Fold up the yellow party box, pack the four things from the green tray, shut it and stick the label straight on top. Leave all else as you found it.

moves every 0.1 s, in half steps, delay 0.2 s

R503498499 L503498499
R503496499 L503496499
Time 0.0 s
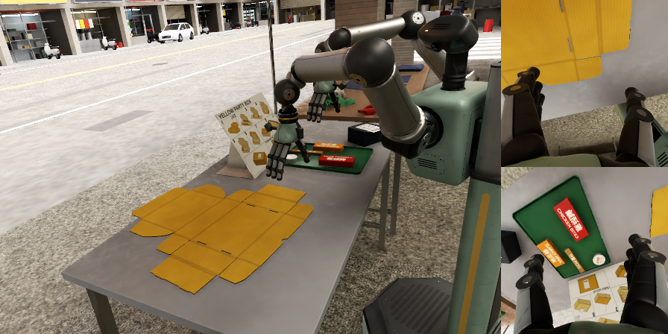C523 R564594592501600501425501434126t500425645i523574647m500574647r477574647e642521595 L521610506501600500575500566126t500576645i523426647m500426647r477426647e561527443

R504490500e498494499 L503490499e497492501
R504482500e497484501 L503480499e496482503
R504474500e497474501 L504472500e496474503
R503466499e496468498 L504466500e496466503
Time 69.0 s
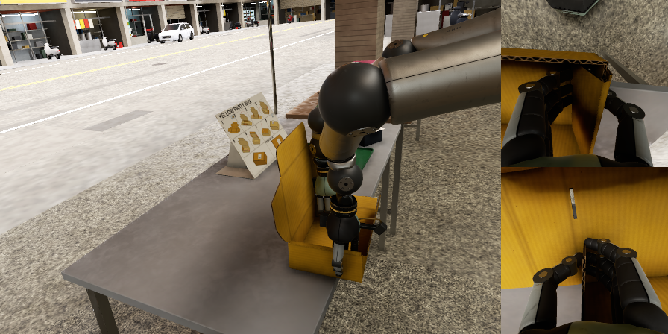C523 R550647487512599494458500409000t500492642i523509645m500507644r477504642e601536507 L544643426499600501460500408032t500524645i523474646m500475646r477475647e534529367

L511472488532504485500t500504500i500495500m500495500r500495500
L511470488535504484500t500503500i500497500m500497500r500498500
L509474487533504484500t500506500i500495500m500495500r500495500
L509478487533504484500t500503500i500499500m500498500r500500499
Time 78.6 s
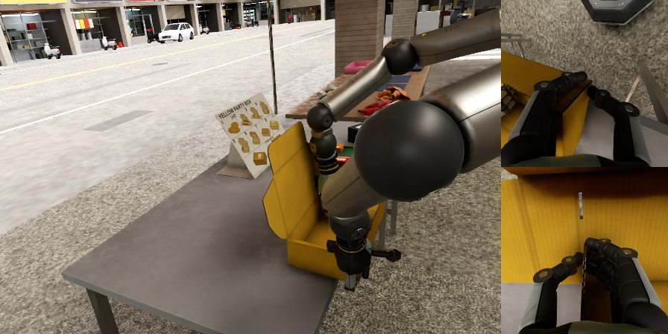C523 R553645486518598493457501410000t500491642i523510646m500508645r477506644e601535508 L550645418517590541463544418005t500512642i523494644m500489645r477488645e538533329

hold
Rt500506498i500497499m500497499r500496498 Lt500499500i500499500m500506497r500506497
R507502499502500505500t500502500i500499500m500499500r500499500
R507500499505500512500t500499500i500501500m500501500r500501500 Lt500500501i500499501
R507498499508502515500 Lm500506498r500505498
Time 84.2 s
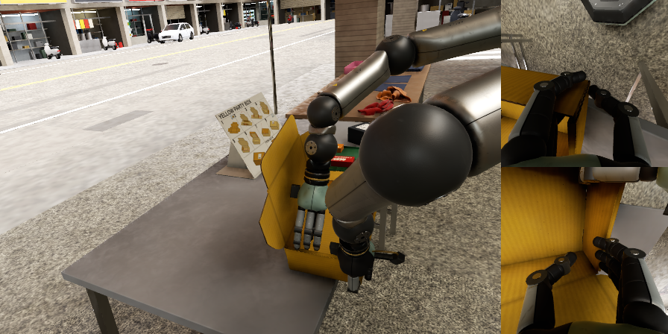C523 R524629434483597485476481405027t500479645i523521647m500523648r477528649e590531487 L551645417517589541463545419006t500514644i523493645m500491645r477490646e538533328

R504484500i500501500r500493497e493482487
R503488499r500508501
Rr500513502 Lm500509497r500505499
Rr500512502 Lt500497499r500504499
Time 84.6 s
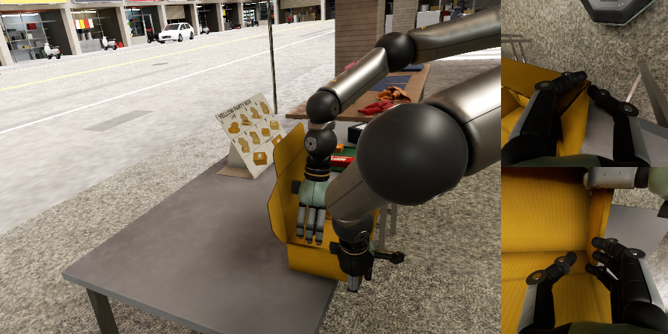C523 R525626435486598488475485404024t500479645i523520646m500520646r477506644e589528487 L550645417517590541463545418006t500513643i523494645m500489646r477489646e538533328

L504500502t500498500i500499500m500508497r500503499
R500504500500498500500t500497500i500502500m500503500r500506501 Lt500494498i500501500m500510496r500505498
R495510497500494500500 Lt500490496i500503499m500512495r500507497
R495512497i500502500m500502500r500503500 Lt500495498i500502499m500505498r500503499
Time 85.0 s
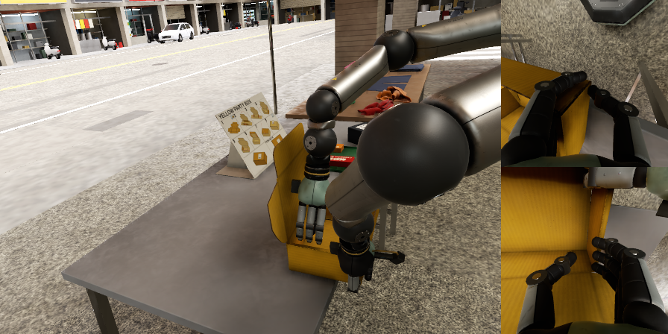C523 R525626435487598488475485404024t500479645i523520647m500520646r477519646e589528487 L551645417517590541463544418006t500513643i523494645m500490646r477489646e538533328

R500514500 Lt500501500i500499500m500499500r500499500
R504510502
Lt500502500i500497501m500499500r500499500
Ri500502500m500502501 L504492502t500502500i500497501r500499500
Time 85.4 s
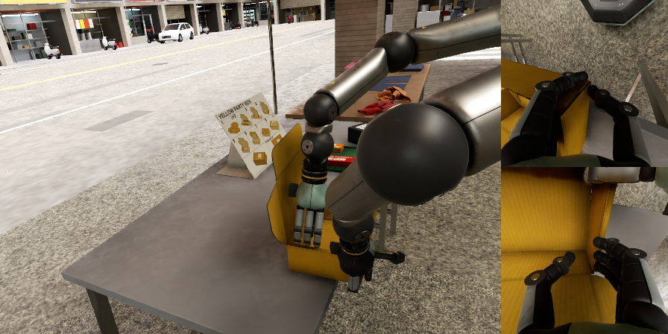C523 R524628435487598488478485404028t500476645i523521646m500521646r477522646e588529484 L551645417517590541463544418007t500513643i523496644m500489646r477489646e538533328

L504482502t500502500m500499500r500498500
Ri500503501 L504474502t500502500i500498500
Rr500501501 L502472501t500504501i500498501r500501500
Rm500503502 L501472503t500502501m500501500r500501500
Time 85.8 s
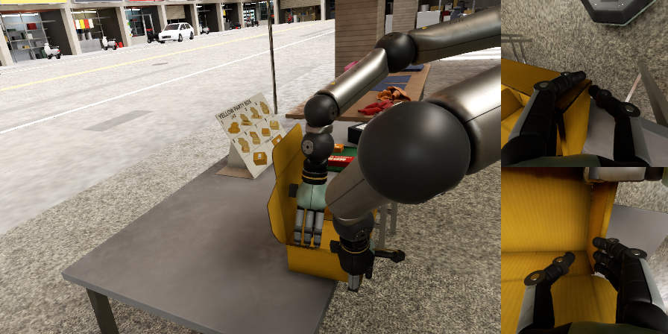C523 R524628435487598487478485404028t500476645i523521646m500521646r477522646e589529485 L551644417517590541463545418010t500516643i523492645m500488646r477488646e538533328

Ri500503501 L503474504t500495499i500502500m500504499r500504499
Ri500503501 L504482502t500488496i500505498m500507498r500506498
Ri500503501 L502492501t500482492i500509496m500509496r500509496
Rm500504501
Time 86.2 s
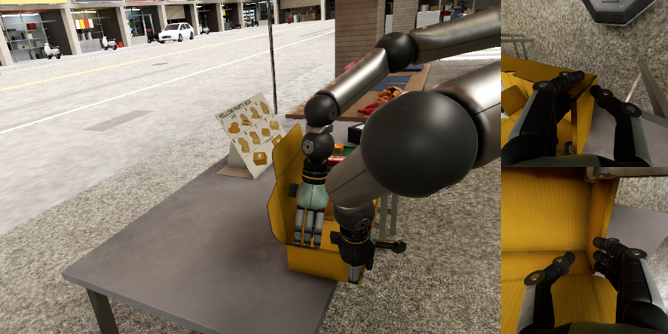C523 R524628435487598487478485404028t500476645i523522646m500521646r477523647e589529485 L551638417517589541463545419012t500518644i523491646m500488646r477488646e538530326

Ri500504501 Lt500485493m500509496r500508497
Lt500485493i500503499m500511495r500509496
Lm500511496
Rr500499500
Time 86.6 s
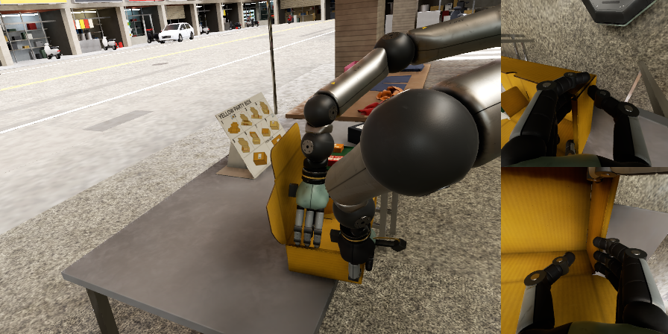C523 R524628435487598487478484404028t500476645i523522647m500522646r477523647e589529485 L551637417517589541463545419006t500513643i523499642m500490646r477491645e538530326

Li500501500
hold
Ri500504501
R506510501r500498500
R506518501m500504501 L502500501
R507528504 L502502501
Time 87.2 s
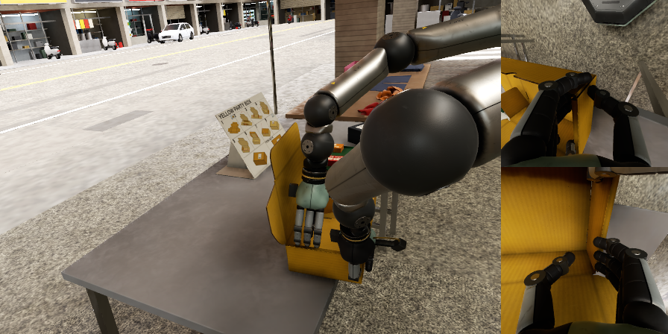C523 R524628435486598487478484404029t500476645i523522647m500522646r477524647e589529485 L551637417517589541463545419005t500513643i523501642m500490646r477491645e538530326

R506536505 L501502503
R508542506i500505501m500504502 L499504502
R506542505r500497501
Ri500506502m500505503 Lt500486494m500512494r500510496
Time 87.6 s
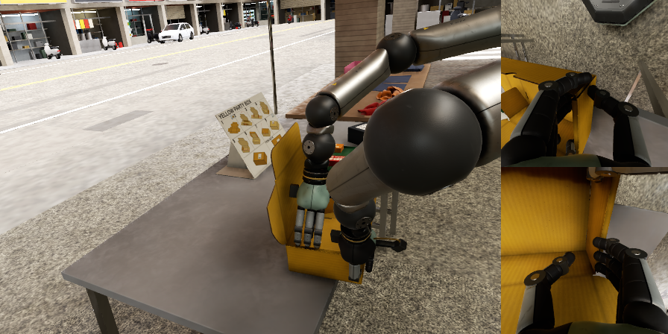C523 R524629435485598485478482404028t500476645i523521646m500522645r477523646e589530485 L551638417517590541463545419005t500513643i523501642m500490646r477491645e538530326

hold
Ri500507502
Rr500497502
Rm500505504
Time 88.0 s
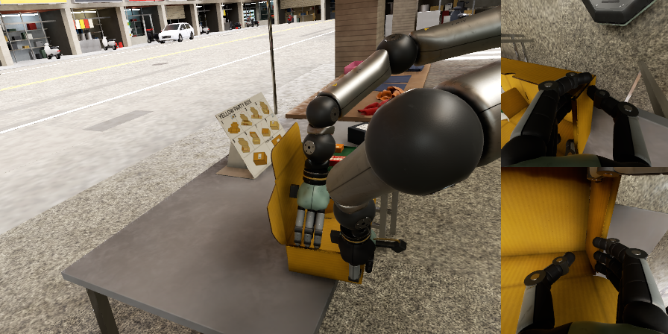C523 R524629435485598484479481404028t500476645i523521646m500522645r477524645e589531486 L551638417517590541463545419005t500512642i523501642m500490646r477491646e538530326

R507536504i500507503r500496502 Lt500491497m500509497r500507498
R507528504i500508503m500506504 Lt500498499m500502499r500502499
R505518503r500496502 Lt500501500m500499500r500499500
R504510500 L502502501i500499500
R505504498r500495501 L502498501t500501500i500498500m500499500r500499500
L502484501t500501500r500499500
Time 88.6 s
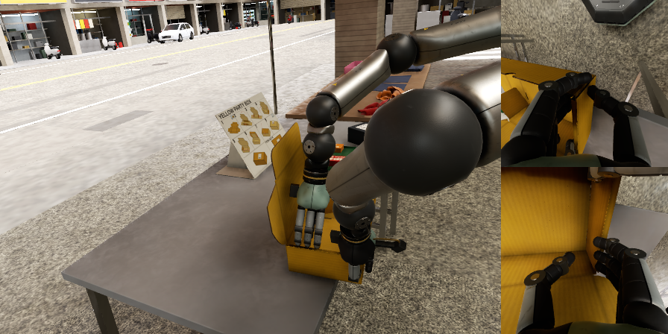C523 R524629435485598485479482404029t500476645i523522647m500522647r477524647e589530486 L551638417517589541463545419007t500513643i523501642m500489646r477490646e538530326

R505498498i500506501r500494500 L502472501t500503500i500496500m500497499r500497499
R510476503i500506500m500505501 L502466501t500503500m500497500r500497500e496476498
R518456514t500499500i500505500m500504500r500498499 L502466501
R530460547502502496500i500498499m500498498r500503499 L505468503495500502500i500496501m500498500r500497500
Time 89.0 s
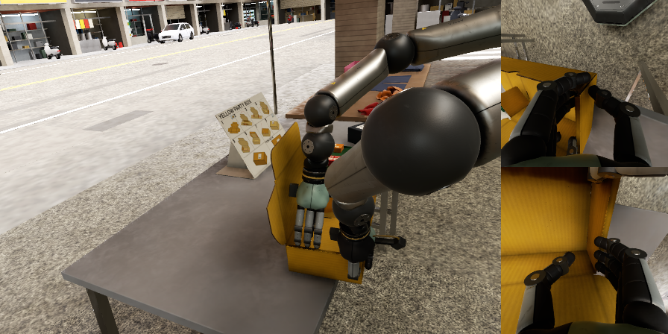C523 R524628435486598487478484404031t500476645i523525648m500524649r477522648e589530486 L551635417517589541463545419010t500515643i523499642m500487646r477488646e538529325

R540476579500504496500i500496499r500504499 L505468503488496505500t500499500r500498500
R543490595500506496500t500498500m500498498r500505499e533484576 L505466507480494508500t500500501i500491503m500498500r500497500
R545496600501506494500i500498499 L501468512475492509500t500501502i500489504m500498501r500498501
R544498597501504494500t500498500i500500499m500501499r500503500 L494474524473492513500t500502502i500490503r500498501
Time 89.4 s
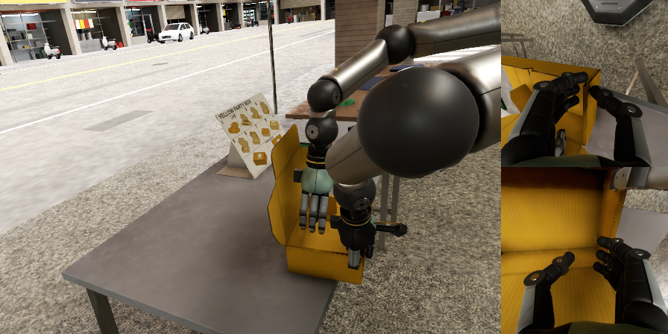C523 R529621444488599488476485404033t500475645i523527648m500525648r477521647e592525496 L551628417515591538463541417015t500517643i523495642m500485646r477485646e537524326

R544498597501506494500t500498500r500502500 L486482536473494513500t500502501i500493502
R544496597501506494500t500497500i500502500m500502500r500503500 L478490552475496509500m500499500
R546496598501506494500t500498500m500502500 L472498562478498507500
R546498598503504495500t500497500i500503500m500503500r500503500e548486552 L469502568480500508500
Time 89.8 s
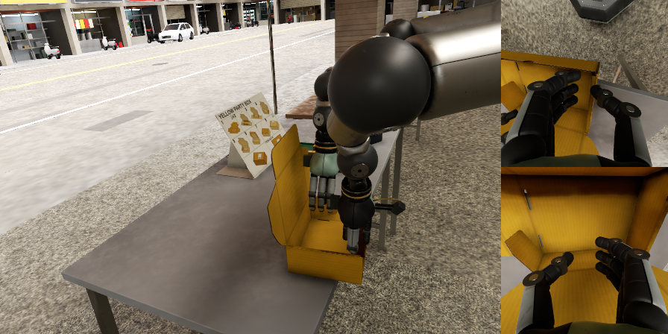C523 R539621465492599489471487405034t500473645i523525646m500525646r477525647e601523512 L549623421506598520465521409018t500518645i523485646m500483647r477483646e533518342

R545498596503504495500t500498500e546484546 L471510564482500509500i500499500
R544500593503504495500t500498500i500503500m500502500r500502500e544486541 L477528558485500508500
R548504590505504494500t500498500m500502500r500502500 L485550546488500505500
R547504587509502496500 L491568534e520540569
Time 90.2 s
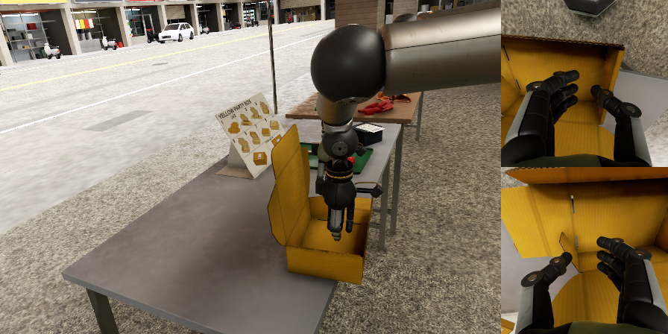C523 R548620487495599490467489406039t500471645i523528646m500528646r477528647e612520525 L543624435501600505465505406019t500519645i523483646m500482647r477483647e533517367

R547510583512500495500t500498500i500501500m500502500r500502500 L499580520
R543520574512500495500i500501500r500501500 L501572512
R536534561509500496500 L502558505
R525554538505500498500 L500544500
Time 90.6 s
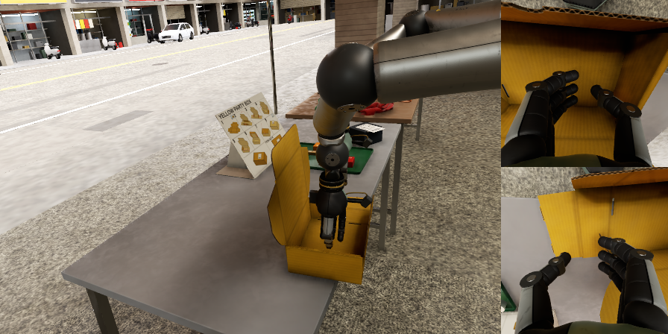C523 R559622506499600496466495406043t500469645i523529646m500529646r477530647e622519532 L540638443499600499466499406019t500519645i523482646m500482647r477483647e537525382

R512568515 L500530500
R505572503e480536483 L500518496499500502500
R500562500e478530482 L498518495i500497502r500498501
R496534498e488520489 Lt500500501m500497502
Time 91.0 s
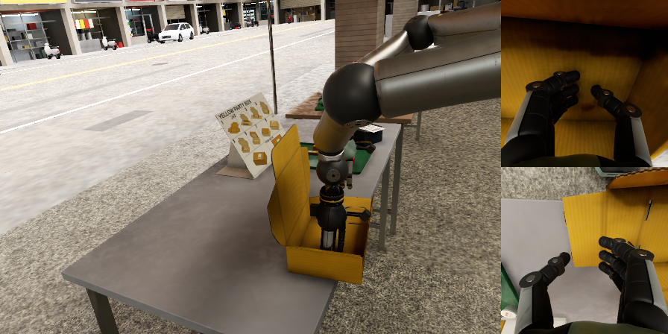C523 R564633515500600499465500406045t500468645i523530646m500530646r477530647e625524534 L541647445499600500466500406018t500519644i523484645m500484646r477484646e539531385

R499510497 Li500496503r500497501
Lm500496502
Li500495503r500496501
R498498499 Lm500495502
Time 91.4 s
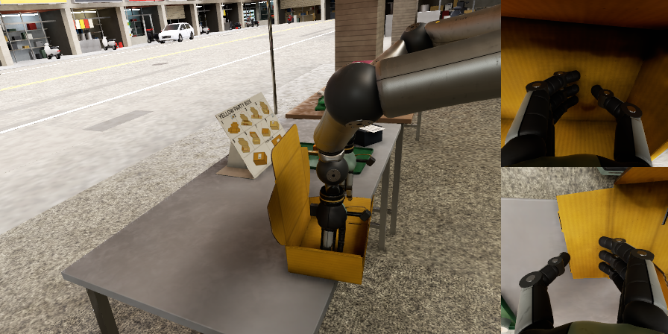C523 R564641515500600500466500406045t500468645i523530646m500530646r477530647e623528532 L541647445499600499465499406018t500520645i523485645m500484646r477484646e539531385

Li500494503
R499508497
R497520496 L498516495i500493503m500494502r500496501
R498528495
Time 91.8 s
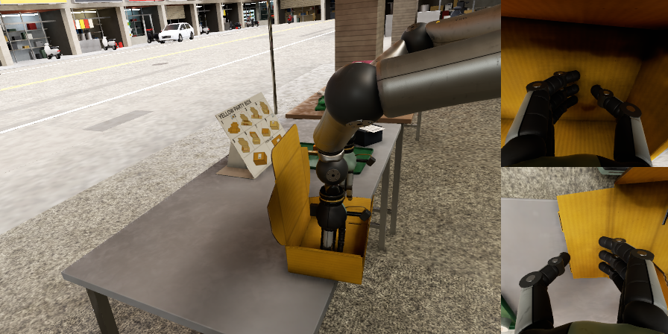C523 R564641515500600500465500406045t500468645i523530646m500530646r477530647e623528532 L541647445499600499465499406018t500519645i523484645m500484646r477483646e539532385

R500528496 L498514495t500501501i500492504m500494503r500496502
R508518497501504498500 L500514496501502503500m500494503
R516506495500506500500 L503514499501506503500m500494503
R527506496500506500500 L504514500499508502500i500492503m500493502
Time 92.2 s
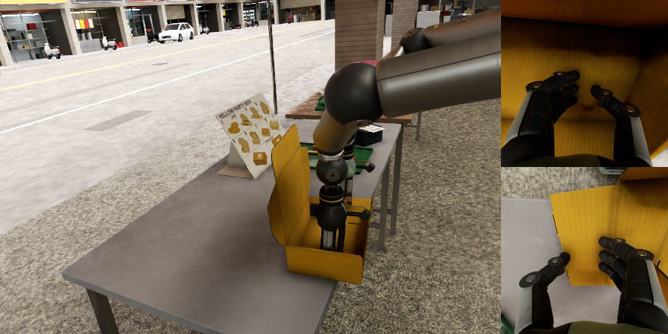C523 R564647515500600500465500406045t500468645i523530646m500530646r477530646e621531530 L541647444500600500465499406018t500519645i523484646m500483646r477482646e539531385

R530506498501508498500 L507514504499508502500i500491503
R530506498501508498500i500501501 L509516505499508502500t500502500m500492502
R531506496501508498500 L511514506499508502500i500490504
R530506498501508498500m500500501r500501501 L512514506499508502500t500501500r500496501
